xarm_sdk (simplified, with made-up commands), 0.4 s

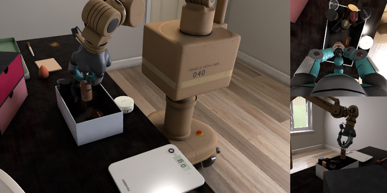R 315 -633 189, -37 -8 -92, 27 94 -19, 13, tips 0 -22 118, 19 11 119, -7 4 110. Camera 1021 -854 588, -72 44 -54, 49 87 5
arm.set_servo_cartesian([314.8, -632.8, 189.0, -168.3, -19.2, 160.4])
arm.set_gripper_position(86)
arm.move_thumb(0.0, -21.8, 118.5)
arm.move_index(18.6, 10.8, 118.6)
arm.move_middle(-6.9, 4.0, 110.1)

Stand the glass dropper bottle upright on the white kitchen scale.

arm.set_servo_cartesian([316.8, -632.0, 190.5, -168.3, -19.3, 160.7])
arm.set_gripper_position(0)
arm.move_thumb(0.0, -12.5, 113.0)
arm.move_index(6.6, 3.8, 109.6)
arm.move_middle(-8.7, 5.2, 111.7)
